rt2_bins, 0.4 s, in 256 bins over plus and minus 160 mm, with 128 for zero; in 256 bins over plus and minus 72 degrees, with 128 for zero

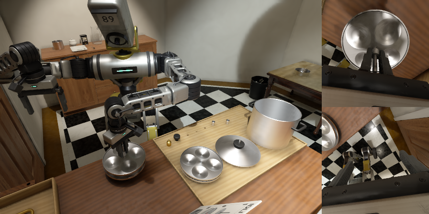R 340 -280 258, 0 0 -100, 0 -100 0, 110. L 434 -24 91, 0 0 -100, 70 -71 -1, 17. Base. Camera 967 60 638, -83 11 -55, 14 99 -2

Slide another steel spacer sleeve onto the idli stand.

0 128 128 128 128 128 128 0 128 128 119 127 128 128 168 128 128 128
